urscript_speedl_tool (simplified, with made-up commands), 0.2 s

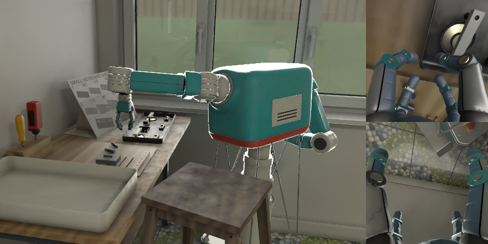R 444 738 1695, 0 100 -3, -73 2 69, 126, tips 0 -73 123, 72 0 123, 0 72 123, -72 0 123. L -254 494 1556, 0 100 0, 61 0 79, 38, tips 0 25 123, 26 0 123, 0 -26 123, -26 0 124. Base. Camera 1291, 1 29 96, 100 -3 0

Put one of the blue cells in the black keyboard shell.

right: speedl(in_tool([0.000, 0.000, 0.000, 0.00, 0.00, 0.00]), a=5)
right: rq_move(0)
right: set_thumb([0.000, 0.000, 0.000])
right: set_index([0.000, 0.000, 0.000])
right: set_middle([0.000, 0.000, 0.000])
right: set_ring([0.000, 0.000, 0.000])
left: speedl(in_tool([-0.076, -0.196, 0.010, -0.01, 0.02, -0.73]), a=5)
left: rq_move(179)
left: set_thumb([0.000, 0.000, 0.000])
left: set_index([0.000, 0.000, 0.000])
left: set_middle([0.000, 0.000, 0.000])
left: set_ring([0.000, 0.000, 0.000])
set_base([0.000, 0.000, 0.00])
